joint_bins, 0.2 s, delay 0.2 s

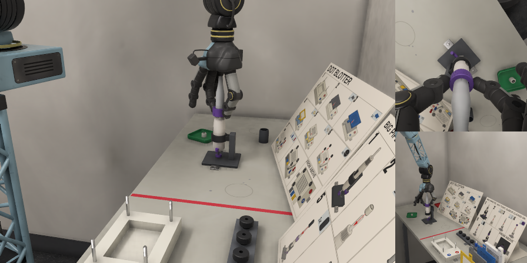R joints 71 34 17 118 -19 30 -102, 366 -481 976, 0 0 -100, 48 88 0, 31, tips 0 -28 175, 30 94 176, 0 26 178, -30 95 177. Torso joints 601. Base. Camera -501 -879 1250, 83 45 -34, 48 -88 0

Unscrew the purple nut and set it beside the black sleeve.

144 133 148 128 108 134 66 28 128 128 128 128 128 128 128 128 128 128 128 128 128 128 128 128
